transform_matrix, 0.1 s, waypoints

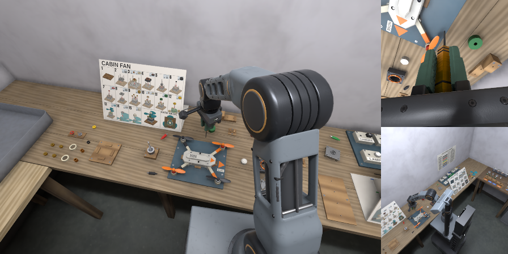R 484 175 166, 0 0 -100, 81 59 0, 17. Base. Head 8 52. Camera 14 177 748, 61 9 -79, 14 -99 0
matrix: -0.589 0.808 -0.001 0.484 0.808 0.589 0.001 0.175 0.002 0.000 -1.000 0.166; gripper: 0.017
base: 0.000 0.000 0.000
head: 0.141 0.908

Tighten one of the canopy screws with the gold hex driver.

matrix: -0.993 0.114 0.002 0.431 0.114 0.993 0.001 0.191 -0.002 0.001 -1.000 0.150; gripper: 0.000
head: 0.134 0.906
